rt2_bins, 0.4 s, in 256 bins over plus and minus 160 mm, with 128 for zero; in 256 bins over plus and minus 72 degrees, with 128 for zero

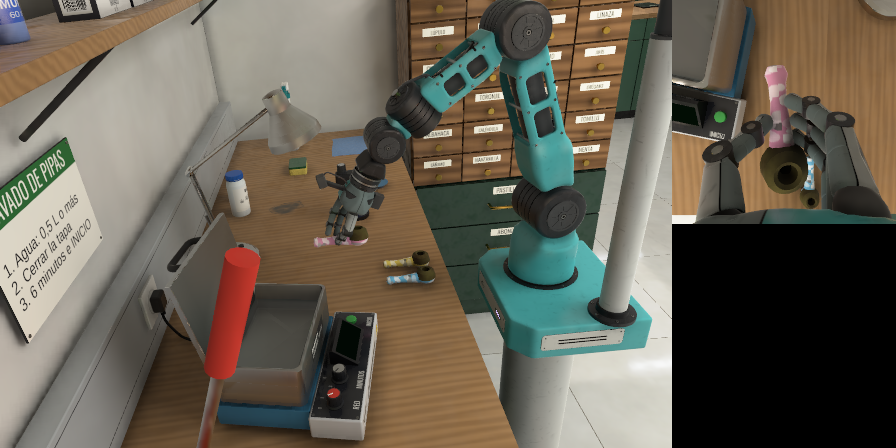R 479 43 196, 47 -2 -88, 9 -99 7, 14, tips 0 -18 121, 19 8 123, 0 12 123, -19 10 123. Camera 468 985 740, 1 -88 -48, -100 4 -9

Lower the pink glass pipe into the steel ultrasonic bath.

0 168 190 133 131 127 158 255 128 128 128 128 128 128 128 128 128 128 128 128
